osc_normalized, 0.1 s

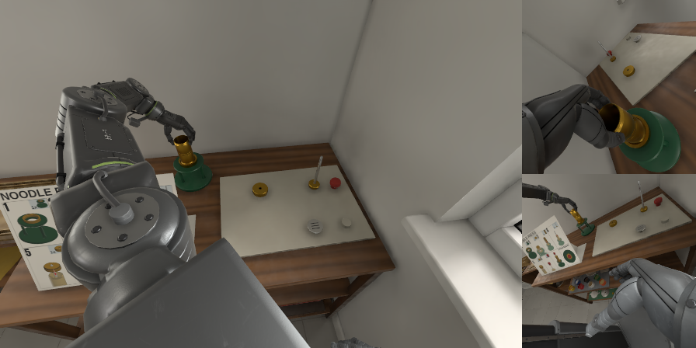R 204 -29 1015, -79 44 -43, 60 70 -38, 81, tips 13 -10 103, 18 89 104, 3 89 105, -11 90 102, -24 88 86. L 274 708 1009, 0 0 -100, -83 56 0, 45, tips 13 -11 104, 19 -69 105, 4 -69 105, -11 -61 102, -23 -64 92. Base. Head 50 47. Camera 101 62 1501, 43 52 -73, 77 -64 0

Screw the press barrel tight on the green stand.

[0.000, 0.000, 0.000, 0.000, 0.000, 0.000, -1.00, 0.000, 0.000, 0.000, 0.000, 0.000, 0.000, 0.000, 0.000, 0.000, 0.000, 0.000, 0.000, 0.000, 0.000, 0.000, 0.000, 0.000, 0.000, 0.000, 0.000, 0.000, 0.25, 0.000, 0.000, 0.000, 0.000, 0.000, 0.000, 0.000, 0.000, 0.000, 0.000, 0.000, 0.000, 0.000, 0.000, 0.000, 0.000, 0.000, 0.000, 0.000, 0.000]
